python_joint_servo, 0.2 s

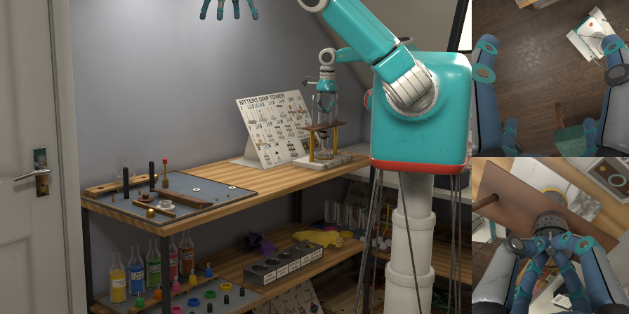R joints 33 98 -40 84 -79 81 -55, 380 -626 1081, 3 1 -100, -61 -79 -2, 8, tips 0 -10 123, 11 0 123, 0 12 123, -11 0 123. L joints 138 34 -136 28 -25 115 -78, 503 239 1465, 0 0 -100, 0 -100 0, 126, tips 0 73 123, 73 0 123, 0 -73 123, -73 0 123. Torso joints 559. Base. Camera -26 1848 1493, 29 -93 -24, -95 -30 0
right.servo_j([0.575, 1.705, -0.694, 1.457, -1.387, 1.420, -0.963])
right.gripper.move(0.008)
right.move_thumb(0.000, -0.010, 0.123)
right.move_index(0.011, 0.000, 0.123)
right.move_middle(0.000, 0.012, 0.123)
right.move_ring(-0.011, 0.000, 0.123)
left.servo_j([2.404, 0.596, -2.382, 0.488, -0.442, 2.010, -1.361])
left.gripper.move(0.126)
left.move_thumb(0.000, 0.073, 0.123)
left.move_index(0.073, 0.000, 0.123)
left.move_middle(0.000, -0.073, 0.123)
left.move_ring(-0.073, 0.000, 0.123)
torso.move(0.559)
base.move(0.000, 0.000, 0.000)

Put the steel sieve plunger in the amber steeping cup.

right.gripper.move(0.000)
right.move_thumb(0.000, -0.008, 0.122)
right.move_index(0.009, 0.001, 0.122)
right.move_middle(-0.001, 0.009, 0.122)
right.move_ring(-0.009, 0.000, 0.122)
left.servo_j([2.404, 0.597, -2.382, 0.489, -0.442, 2.010, -1.361])
